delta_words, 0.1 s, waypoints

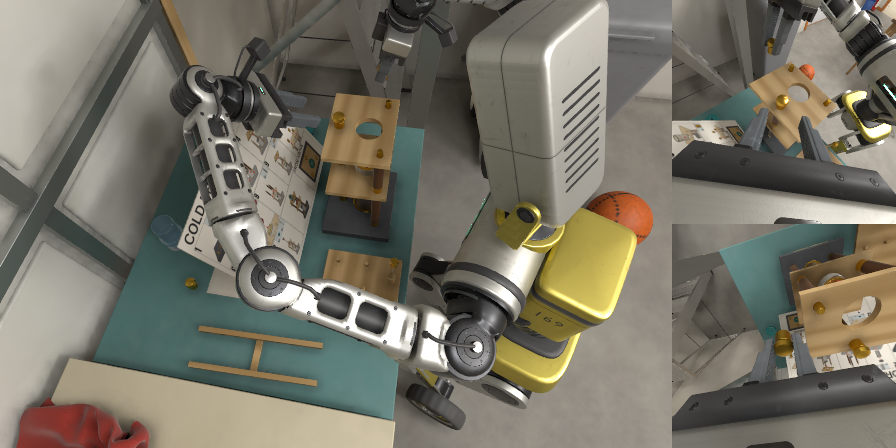R 66 617 661, -25 97 5, -20 0 -98, 24. L -81 578 523, 68 63 37, 48 0 -87, 44. Base. Camera 971, -4 89 45, 100 5 0

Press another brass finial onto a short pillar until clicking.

R right 3 up 14 near 22 ccw 1 close 24 L right 0 tipaway 0 B499500500
